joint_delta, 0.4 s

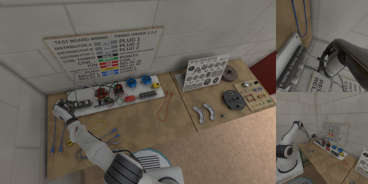R joints -53 50 89 42 -45 -82, 661 600 135, 93 -6 -35, 9 99 7, 0, tips 24 52 154, 26 81 157, 9 64 90, -14 60 80, -31 59 72. Torso joints 539. Base. Camera 300 244 989, 42 -14 -89, -9 -99 11

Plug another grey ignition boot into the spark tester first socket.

R504507499477490517500t503521490i504481489m500500500r500500500l501500500 B500500500
